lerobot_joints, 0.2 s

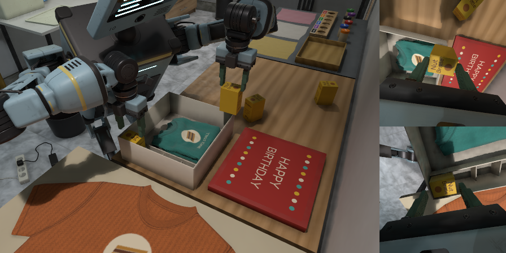R joints 141 35 -83 130 -71 94 -19, 363 -115 122, 1 -1 -100, 91 42 1, 70. L joints 147 45 -81 108 113 -107 3, 460 206 214, 0 -1 -100, 91 42 0, 60. Torso joints 265. Base. Camera 1011 -360 683, -63 45 -64, 59 81 0
{"right_j1.pos": 141.0, "right_j2.pos": 35.4, "right_j3.pos": -83.3, "right_j4.pos": 130.0, "right_j5.pos": -70.9, "right_j6.pos": 94.2, "right_j7.pos": -18.7, "right_grip.pos": 64, "left_j1.pos": 147.4, "left_j2.pos": 44.7, "left_j3.pos": -81.4, "left_j4.pos": 108.0, "left_j5.pos": 112.8, "left_j6.pos": -106.8, "left_j7.pos": 2.7, "left_grip.pos": 55, "t1.pos": 264.9, "forward.pos": 0.0, "left.pos": 0.0, "turn_left.pos": 0.0}

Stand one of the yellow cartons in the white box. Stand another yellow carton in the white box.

{"right_j1.pos": 142.1, "right_j2.pos": 35.4, "right_j3.pos": -81.7, "right_j4.pos": 128.3, "right_j5.pos": -68.5, "right_j6.pos": 95.5, "right_j7.pos": -19.4, "right_grip.pos": 65, "left_j1.pos": 147.4, "left_j2.pos": 44.1, "left_j3.pos": -81.3, "left_j4.pos": 107.9, "left_j5.pos": 113.0, "left_j6.pos": -106.7, "left_j7.pos": 3.3, "left_grip.pos": 52, "t1.pos": 264.9, "forward.pos": 0.0, "left.pos": 0.0, "turn_left.pos": 0.0}
